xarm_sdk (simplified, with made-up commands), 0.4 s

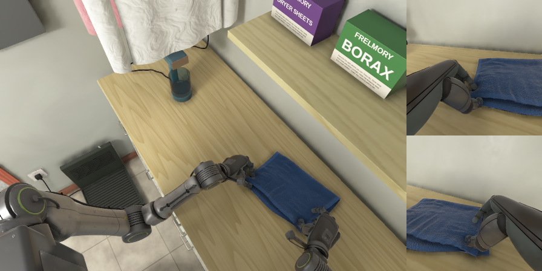R 812 -24 29, 18 51 -84, 96 9 26, 24, tips 18 27 148, 18 85 149, 8 51 88, -12 48 79, -26 47 71. L 722 200 19, 32 -36 -88, -78 -63 -3, 14, tips 19 -33 148, 18 -78 150, 8 -52 88, -12 -48 79, -26 -47 71. Camera 384 -138 1048, 23 49 -84, 87 -49 -5
right.set_servo_cartesian([812.1, -23.7, 28.7, 162.6, -28.2, 103.9])
right.set_gripper_position(175)
right.move_thumb(18.0, 27.0, 148.3)
right.move_index(18.1, 85.2, 149.3)
right.move_middle(7.7, 51.5, 88.3)
right.move_ring(-12.1, 48.0, 78.5)
right.move_little(-25.6, 46.6, 71.0)
left.set_servo_cartesian([721.6, 200.3, 18.6, -178.3, -28.7, -51.7])
left.set_gripper_position(105)
left.move_thumb(19.1, -32.9, 148.1)
left.move_index(18.3, -77.7, 149.6)
left.move_middle(7.7, -51.7, 88.0)
left.move_ring(-11.6, -48.0, 78.8)
left.move_little(-25.6, -46.5, 70.6)

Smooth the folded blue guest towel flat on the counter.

right.set_servo_cartesian([812.4, -24.0, 26.4, 162.5, -28.1, 103.9])
right.set_gripper_position(194)
right.move_thumb(15.6, 24.3, 148.1)
right.move_index(18.0, 85.2, 149.1)
right.move_middle(7.6, 51.5, 88.1)
right.move_ring(-12.1, 47.8, 78.1)
right.move_little(-25.4, 46.6, 71.2)
left.set_servo_cartesian([719.3, 198.8, 16.4, -178.5, -28.8, -49.8])
left.set_gripper_position(0)
left.move_thumb(20.0, -51.8, 143.0)
left.move_index(20.6, -56.8, 142.9)
left.move_middle(7.7, -51.8, 84.0)
left.move_ring(-11.6, -48.0, 74.8)
left.move_little(-24.6, -46.5, 67.6)
